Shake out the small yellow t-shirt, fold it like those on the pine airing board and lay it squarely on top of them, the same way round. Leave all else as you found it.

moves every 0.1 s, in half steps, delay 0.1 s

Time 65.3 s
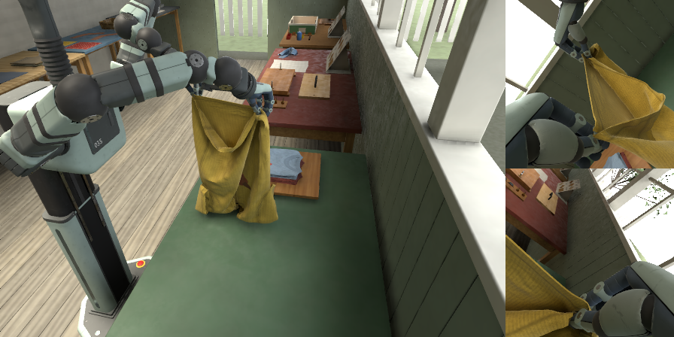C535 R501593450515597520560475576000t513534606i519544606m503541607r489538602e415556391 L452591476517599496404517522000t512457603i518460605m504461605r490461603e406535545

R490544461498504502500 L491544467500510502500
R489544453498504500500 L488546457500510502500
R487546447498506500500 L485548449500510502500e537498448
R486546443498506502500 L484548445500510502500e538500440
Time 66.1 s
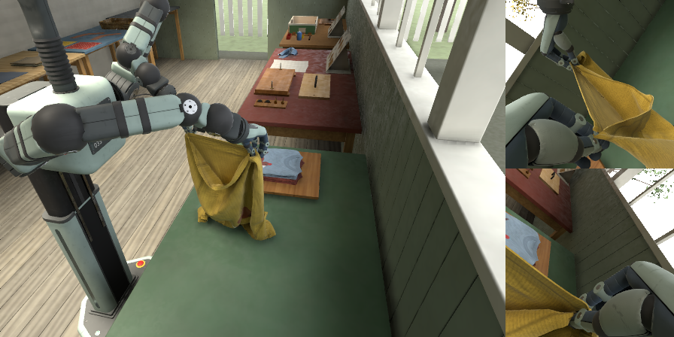C535 R497614429514598516565479573000t513534606i519544606m503541607r489538602e412563374 L448613456513599495408514537000t512457603i518460605m504461605r490461603e418535525

R489550455498508502500 L485554453500512502500
R489550455498508502500 L485554453500512502500
R489550453498508502500 L487552451500512502500
R487550453498508502500 L487552451500512502500
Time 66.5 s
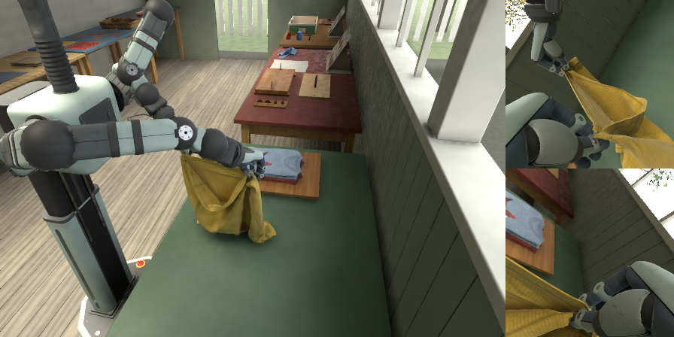C535 R495626419513598513570482569000t513534606i519544606m503541607r489538602e409567368 L446625445511599495411512545000t512457603i518460605m504461605r490461603e424538511

R487550453498508502500 L487552451500512502500
R489550455496508502500 L487554453500512502500
R489550455496508502500 L487554455500512502500
R490550457498506502500 L487552455500512502500
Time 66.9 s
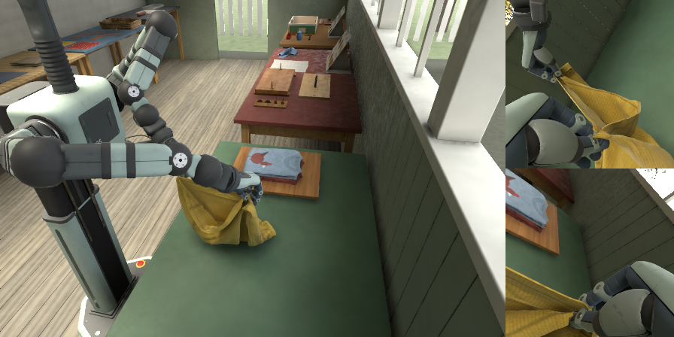C535 R493637408512599511575484565000t513534606i519544606m503541607r489538602e407571362 L444637434509599495416510553000t512457603i518460605m504461605r490461603e429545497

R490548457498506500500 L487552455500512502500
R490548457498508500500 L485550455500512500500e517548454
R490550457 L488550457500510500500
R490550459500504500500e496536484 L488550459500508500500
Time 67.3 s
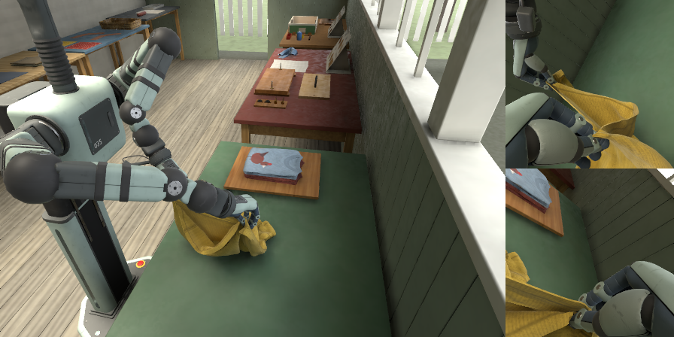C535 R490648398511599509578486561000t513534606i519544606m503541607r489538602e404576358 L441648423507600495420509560000t512457603i518460605m504461605r490461603e432554486

R492546461500506500500e494534484 L488548461500508500500
R490546461e497532488 L488546463500510500500
R490544465498504500500e497528490 L488546463498510500500e518558476
R491544467498504500500 L488544465498508500500e527574485
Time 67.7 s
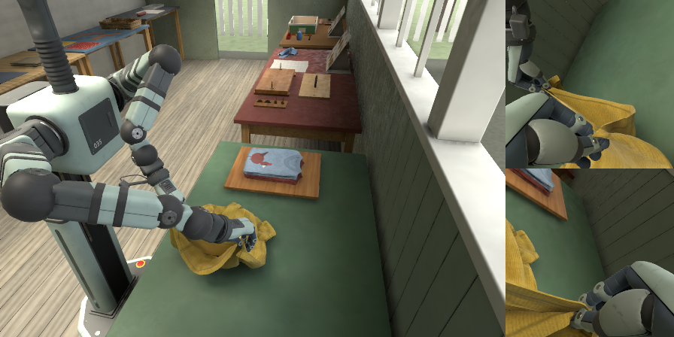C535 R488659389511599509580486559000t513534606i519544606m503541607r489538602e402583354 L439659414507600495425508565000t512457603i518460605m504461605r490461603e433563477

R495540468500504500500 L491540467498506500500e525574489
R493540469500504500500 L491538471500506500500e517564490
R491536471 L491536473500508500500e513560491
R491534473500504498500 L489534473498508498500e511560493
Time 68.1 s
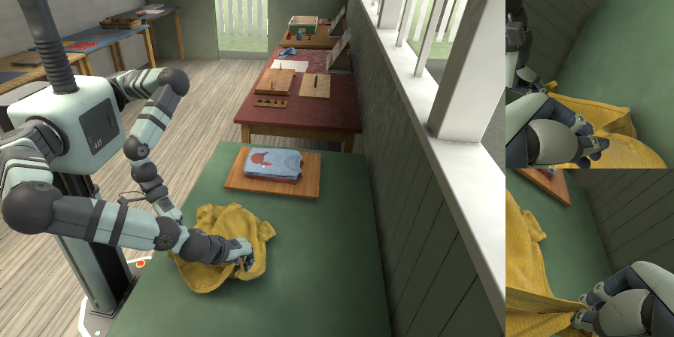C535 R487669381511599508581486556000t513534606i519544606m503541607r489538602e401589352 L438668406506600494428508569000t512457603i518460605m504461605r490461603e437578474

R494530477 L489530475498506500500e510558495
R494528479500502500500 L492528479500504500500e506554495
R496526480500502500500 L494526482500504500500e504548498
R496522484 L494522484500504500500e504544500
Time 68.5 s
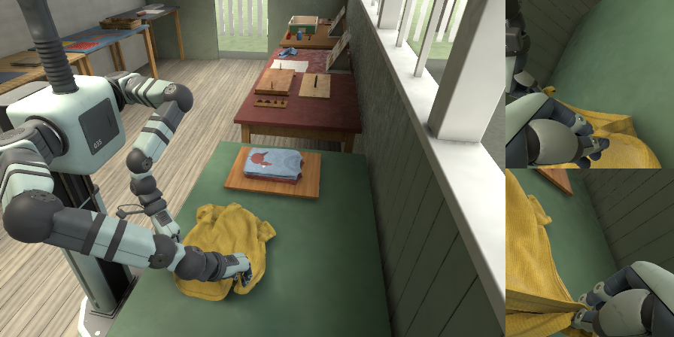C535 R486676376511599508582486555000t513534606i519544606m503541607r489538602e401593351 L437676401506600494431508572000t512457603i518460605m504461605r490461603e439590472

R497512490 L495512490e500530502
hold
hold
L498496504
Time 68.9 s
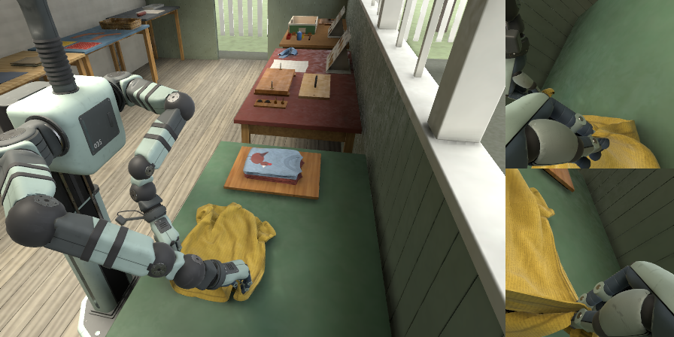C535 R485678374512599508583486555000t513534606i519544606m503541607r489538602e401595351 L436678399506600494432508573000t512457603i518460605m504461605r490461603e439596472

hold
hold
hold
R498498502
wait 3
Rt503532482i497481491m501491494r500504501 Lt505476486i497516492m500505496r499496500
Rt501508495i499501499m500508499r499515502 Lt502500497i500497499m499489501r498485501
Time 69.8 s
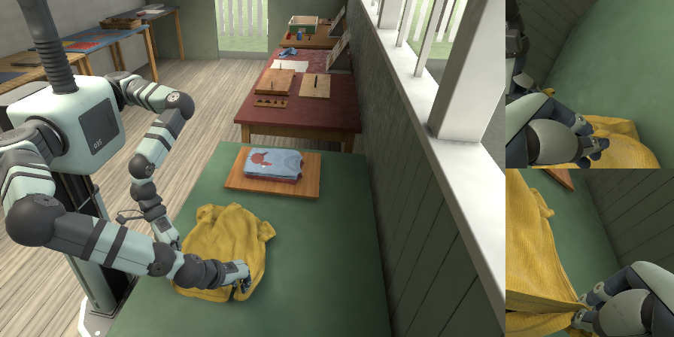C535 R485678374512599508583486555000t513534606i519544606m503541607r489538602e401595351 L436678399506600494432508573000t512457603i518460605m504461605r490461603e439596472

Rt499484499i499516500m500522499r499525502 Lt501522502i501479502m500479502r499477502
Rt500477499i499520500r500524500 Lt502528502i500478501m500474502r500477501
Rt500473500i499519499m502515499 Lt502526503i500482501m500481501r501487499
Rt500486500i500512499m501509499r501508498 Lt500518500i498489499m500490499r501493498
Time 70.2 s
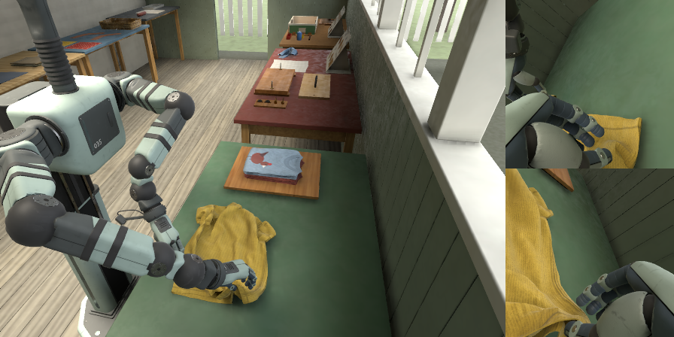C535 R486678374512599508583486554027t513520605i518559606m502560606r488562603e401595351 L436678399506600494432508573022t513475605i519441606m503439607r489438604e439596472

Ri500505499r501503499 Lr501496498
Rt500501500m500503500 Lr500497499
Rt500501500
hold
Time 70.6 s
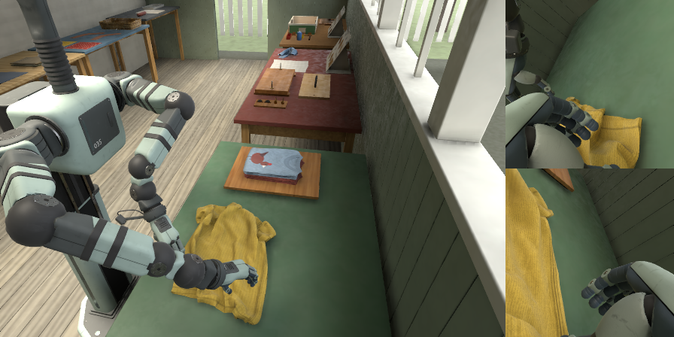C535 R485678374512599508583486554042t513512604i518567605m503567605r489567602e401595351 L436678399506600494432508573041t513488604i517434605m503434605r489433602e439596472

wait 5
R498498504 L498498504
R499498506500502500500 L499498506
hold
hold
R498496502
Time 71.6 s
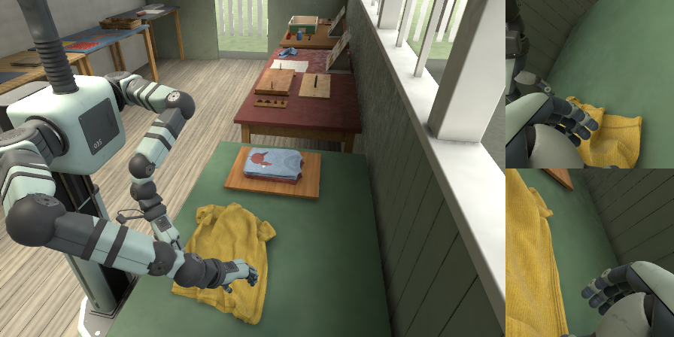C535 R486678374512599508583486554042t513512604i518567605m503567605r489567602e401595351 L436678399506600494432508573041t513488604i517434605m503434605r489433602e439596473

L500498502
R496484502498502500500 L503486508500502500500
R492466505496506502500 L510468515500506500500
R489452507496508504500 L514456521502508502500
R487448511497510506500 L517450524502508502500
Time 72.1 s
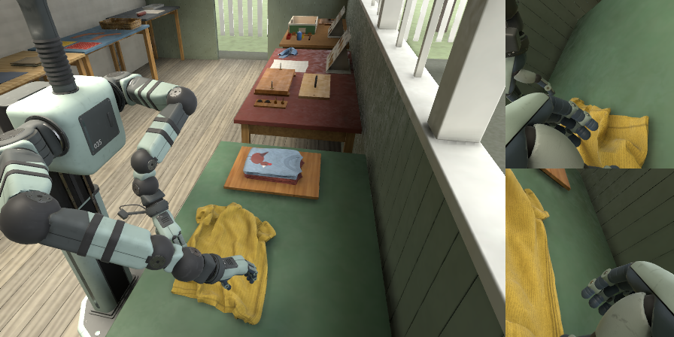C535 R485674374511599506585488552042t513512604i518567605m503567605r489567602e400592350 L438674401505600494434508575041t513488604i517434605m503434605r489433602e441593475

R485460514499512506500 L519456528502510502500
R482478516498514504500 L523468530502512502500
R476490525498518504500 L528480535504514502500
R472494537498520504500 L534488541504518500500
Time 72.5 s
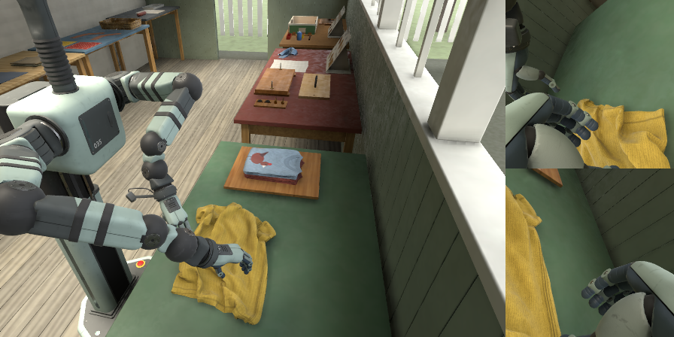C535 R481667377507600504590492543042t513512604i518567605m503567605r489567602e396586349 L443666407504600496440506580041t513488604i517434605m503434605r489433602e445585483

R469494549498520504500 L539492548504520498500e523496570
R464496562498522504500 L542494556502522496500
R463496574498524504500 L546494562504524496500
R460496584498524504500 L551494563504524496500
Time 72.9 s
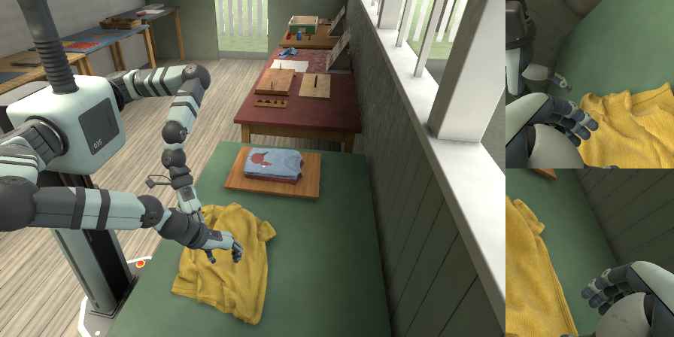C535 R475666388505600502596495528042t513512604i518567605m503567605r489567602e395583349 L452664417505600497453505588041t513488604i517434605m503434605r489433602e449583498

R461498590498524504500e542488534 L553496565504524498500
R463498594499526506500e557488550 L555496567504526498500
R469500594501526506500 L557496567504526496500
R475500591500526504500 L559496562504526496500
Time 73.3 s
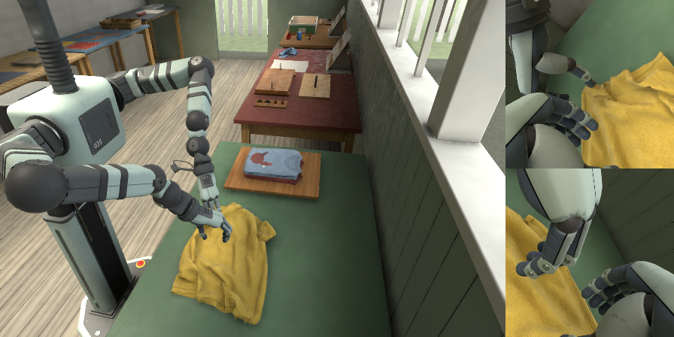C535 R467666407502600500600498510042t513512604i518567605m503567605r489567602e404580356 L464663431507600499471503596041t513488604i517434605m503434605r489433602e451581514

R479502587498524502500 L556498557506526495500
R482504584498522502500 L553498551506526495500e497506532
R486510584500522502500 L550500541504528496500e500510518
R488516582502522500500 L546504534502528496500
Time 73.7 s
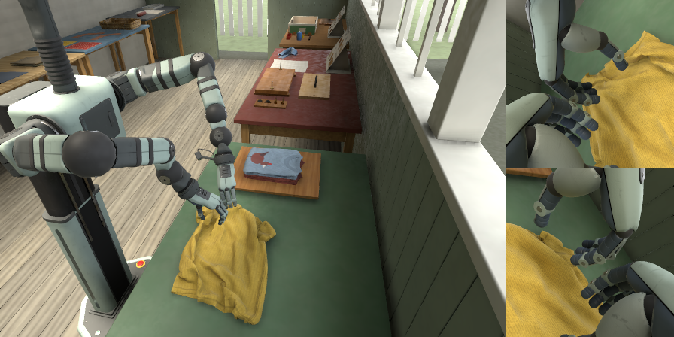C535 R463667426500600499600500493042t513512604i518567605m503567605r489567602e419577376 L476663443510600500491501600041t513488604i517434605m503434605r489433602e450581524

R490520581500520500500 L545512528500528496500
R490522579500520500500 L543520526500528496500
R494524577500518500500e519518611 L538528522500528496500
R495526573500516498500e510520601 L536534518500526496500
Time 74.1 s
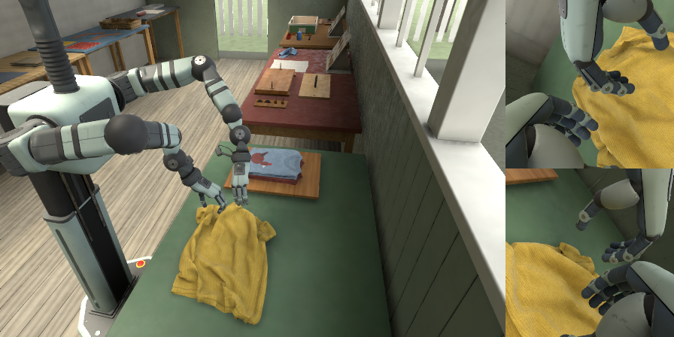C535 R462671444499600500598500478042t513512604i518567605m503567605r489567602e428580399 L486667449513599497513501599041t513488604i517434605m503434605r489433602e451583525

R497526569500516498500e503526592 L533538513500524496500
R499526564502516500500 L531538511502524496500
R502524558502514500500 L527536507502522496500
R502522554500510500500 L525534506500518496500
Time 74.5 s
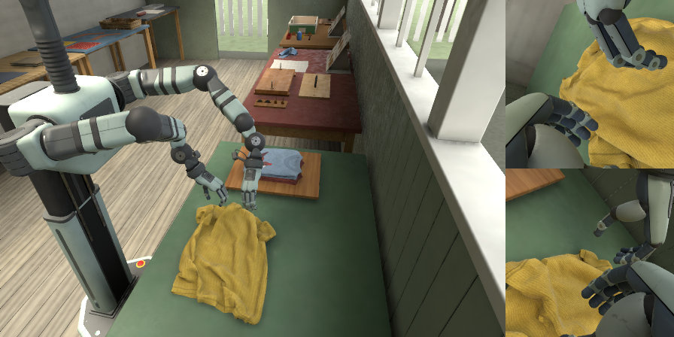C535 R462677459500600500594500466042t513512604i518567605m503567605r489567602e429585420 L494675453514599495531500595041t513488604i517434605m503434605r489433602e452590519

R501520548500508500500e492534555 L522530504500516496500
R502516544500508498500e495556533 L518526502500514498500
R501510528500506498500e501556512 L510516501500508498500
R499506506 L502506498
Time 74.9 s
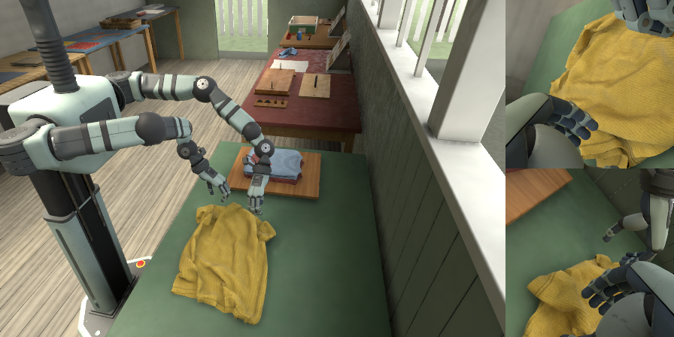C535 R463681470500600500592500460042t513512604i518567605m503567605r490567602e427594432 L499682454515599493542500591041t513488604i517434605m503434605r489433602e452598512

hold
hold
L496496500500500500500
hold
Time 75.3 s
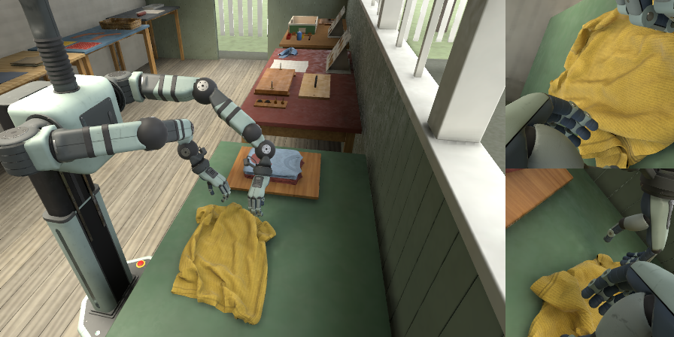C535 R463682470500600500591500460042t513512604i518567605m503567605r489567602e427597432 L499682453516598493542500591041t513488604i517434605m503434605r489433602e452599511

hold
R498498496
hold
hold
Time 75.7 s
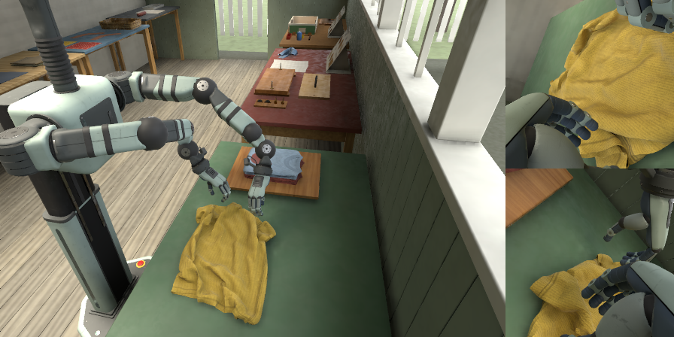C535 R463682470500600500591500460042t513512604i518567605m503567605r489567602e427597432 L500682454516598492542500591041t513488604i517434605m503434605r489433602e452599511

hold
R498512498t500503500i500498500m500498500r500498500 L496512500500502500500t500497500i500503500m500503500r500502500
R498526500t500505500i500495500m500495500r500495500e498526502 L496526502t500495500m500502500r500504500
R496536502e498540500 L494536505502504502500t501483498i500509499m501505499
R496540504t500504500i500498500m500499500e496548500 L496540504502506502500t500498500i500502500m500502500r500502500
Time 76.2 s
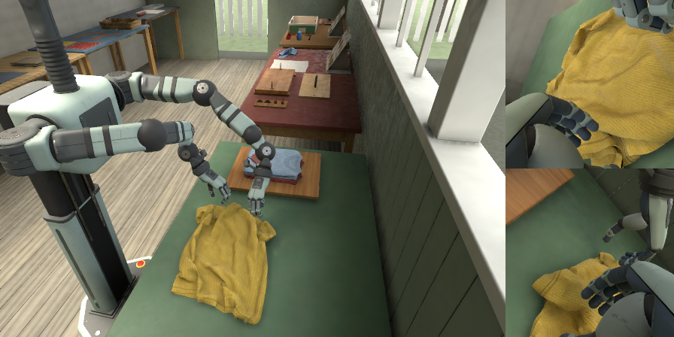C535 R463685470500600499591500460038t513514604i518565605m503565605r490565602e427599432 L499685454515599492543500590037t513486604i517436606m503435605r489435602e452601510

R496544504t501516497i500492499m500496499e494554499 L494544505500506500500m500501500
R498544504t499500500i500499500m500500501e492550501 L492544505500506500500
R498538502t500510498i500493499m500496499r500496500e492540501 L495536507
R496528502t499493501i500503500m500501500r500499500e494530499 L494526505500504500500
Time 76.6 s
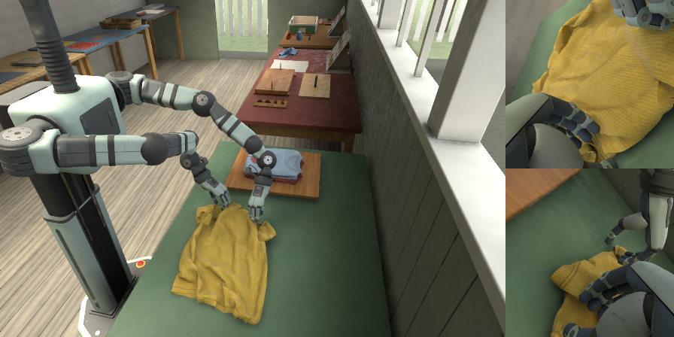C535 R463694471500600499591500460023t513524603i518559605m503561605r490562602e426610432 L499694455514599492547500588032t513482604i517438605m503437605r489437602e451610506

R498514500t500495501m500501500r500501500e496522496 L496514502
R498504500i500504501r500502500e500508496
Li501500500
hold
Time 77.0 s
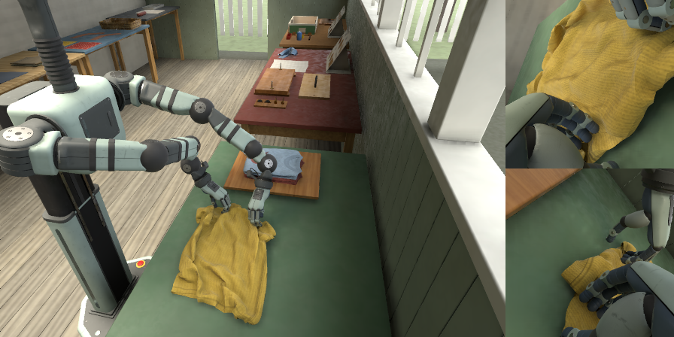C535 R462698471500600499591500460030t513518604i518561605m503562605r490562602e425615432 L499697456514599491549501587033t513483604i517437605m503437605r489437602e450614504

hold
hold
R498502498
R500506498t500503500i500498500m500498500r500498500 L494506501t500499500i501501500m500502500r500502500
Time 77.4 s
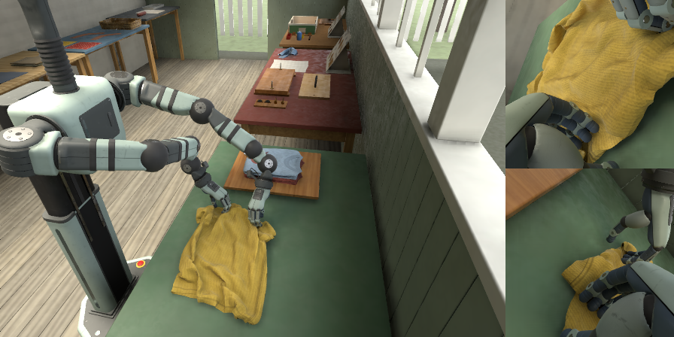C535 R462698471500600499591500460031t513518605i518561606m503562605r490562602e425614432 L499697456514599491549501587034t513483604i517437605m503437605r489437602e450615504

Rt500506500i500494500m500495500r500495500 Lt500496500i501504500m500505500r500505500
R498504498e499510492
Rt500506500i500495500m500495500r500495500e499510492 Lt500496500m500505500r500505500
Rt500505500i500494500m500495500r500495500 Lt500497500i500504500m500505500r500505500
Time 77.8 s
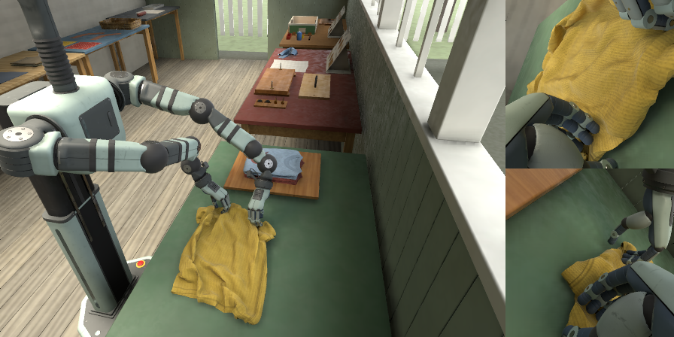C535 R463699471500600500591500460022t513522605i518557606m503558605r490558602e425615432 L499697455514599491548501587027t513480604i518438605m503442605r489441602e450615504

Rt500505500i500494500m500495500r500495500 Lt500497500m500505500r500505500
Rt500505500i500494500m500495500r500495500 Lt500497500m500505500r500505500
Rt500505500i500493500m500495500r500495500 L496506504t500497500i500504500m500505500r500505500
Rt500506500i500493500m500495500r500495500 Lt500497500m500505500r500505500
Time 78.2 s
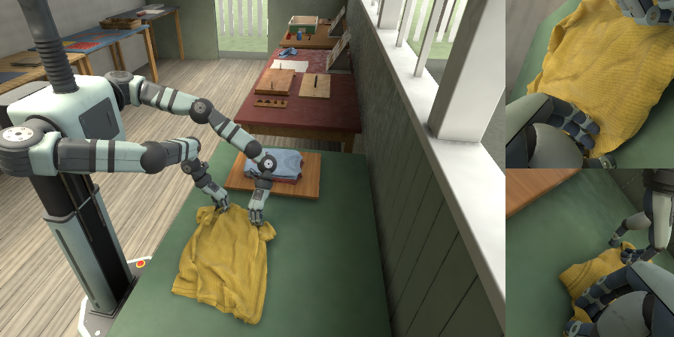C535 R463699471500600499591499460012t513527605i518551606m503552605r490552602e425616431 L499697455514599491549501587021t513477604i517439605m503447605r489447602e450615504

Rt500506499i500493499m500495500r500495500 Lt500497500m500505500r500505500
Rt500506500i500492499m500495500r500495500 Lt500496500i501504500m500505500r500505500
Rt500507499i500493498m500495500r500495500 Lt500496500i501504500m500505500r500505500
Rm500495500r500494500 Lt500496500i501504500m500506500r500505500
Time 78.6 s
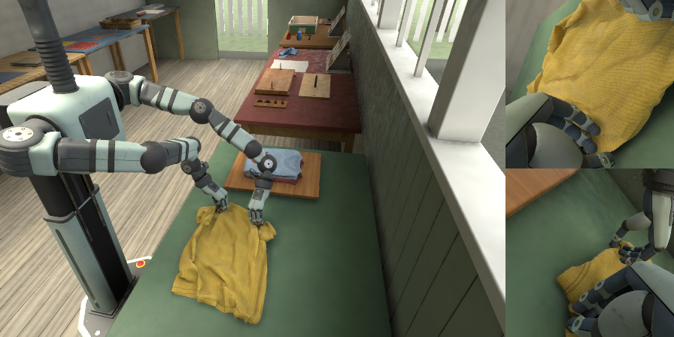C535 R463699471500600499591499460002t513530605i518545606m503547605r489546602e425616432 L499697455514599491549501587014t513473604i517441605m503453606r489453602e450615504

Rt500505499i500494498m500494499r500494500 Lt500496500i500504500m500506499r500505500
Rt500503499i500499500m500494500r500494500 Lt500496500i500505500m500506499r500505500
Rm500494500 Lt500496500i500499500m500505499r500505500
Rt501512496i499494498m501497498 Lt500496500i500499500r500504500
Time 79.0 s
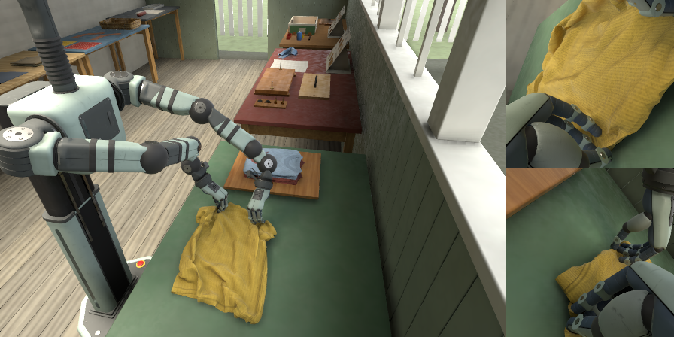C535 R463698471500600499591499460000t513530606i518544606m503543606r489540603e425616432 L499697455514599491549501587005t513469604i517443605m503460605r489458602e450614504

Rt503527489i498486494m501494496 Lt500495500m500502500
Rt505539479i497479489m501490493 Lt500495500
Rt506541476i497477488 Lt499495500
Lt499494500
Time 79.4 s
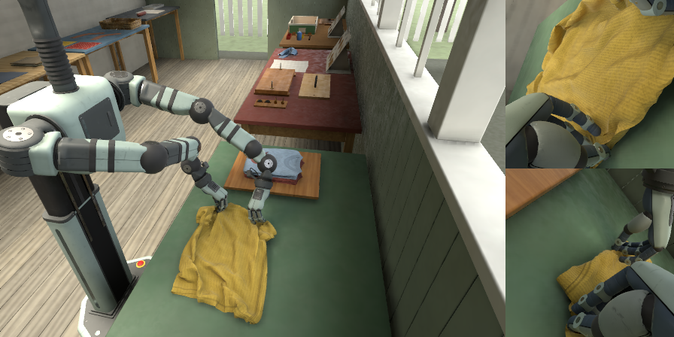C535 R463699471500600499591499460000t513532605i518543606m504543606r489538603e425616432 L499697456514599491548501587001t513465605i517442605m503461606r489462602e450614504

Rm499488493 Lt500491498i500503500m501503499r500496500
Lt502479490i500511497m501507496
Lt504466480i500520493m502511493r500498500
Lt505468478i500521492m502510493
